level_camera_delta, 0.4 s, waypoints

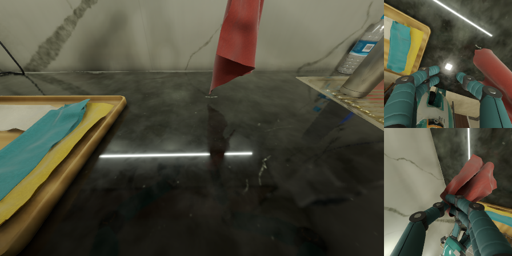R 109 -146 303, -27 77 57, -14 56 -82, 0, tips 0 -4 146, 12 3 147, -12 5 147. L -91 -55 298, 9 99 -13, 91 -3 41, 32, tips 0 25 145, 12 -24 147, -12 -24 147. Base. Head 0 42. Camera 1052, 0 67 74, 100 0 0

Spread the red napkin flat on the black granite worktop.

R502496499504501493501t500518490i500485492m500487494 L495509499493471498501t500500500i500500500m500500500 B500500500
